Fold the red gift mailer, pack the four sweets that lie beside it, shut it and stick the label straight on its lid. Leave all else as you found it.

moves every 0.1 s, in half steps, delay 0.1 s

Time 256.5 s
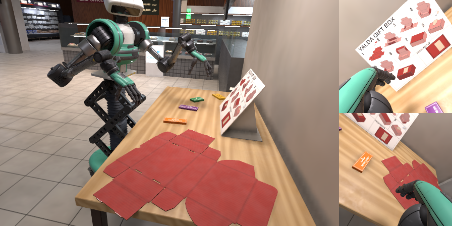C523 R452587481500600500596500473096t515488623i521606624m504606625r487607622l472604602e358571519 L545570560499600500404499528096t515512623i521394624m504394625r487393622l472396602e494570632

hold
R527504506
R567510514
R595514518
R603514520
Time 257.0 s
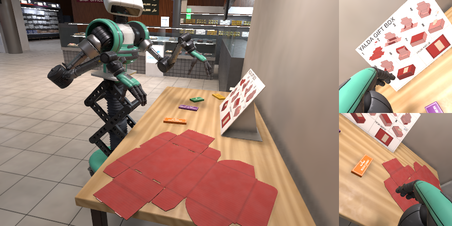C523 R461589483500600500596500473096t515488623i521606624m504606625r487607622l472604602e361571514 L544570560499600500404499528096t515512623i521394624m504394625r487393622l472396602e494570632

R603514520
R602514522
R604514523
R602512522
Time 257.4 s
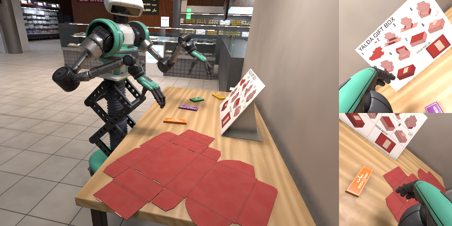C523 R483592488499600500596501473096t515488623i521606624m504606625r487607622l472604602e376569496 L545571560499600500404499528096t515512623i521394624m504394625r487393622l472396602e494570632

R576508515
R536504506
R508500502
hold
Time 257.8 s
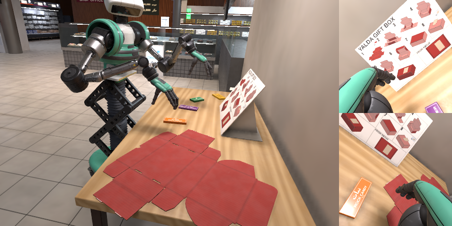C523 R496594490499600499596500473096t515488623i521606624m504606625r487607622l472604602e390567487 L545571560499600500404499528096t515512623i521394624m504394625r487393622l472396602e494570632

hold
hold
hold
R501500503
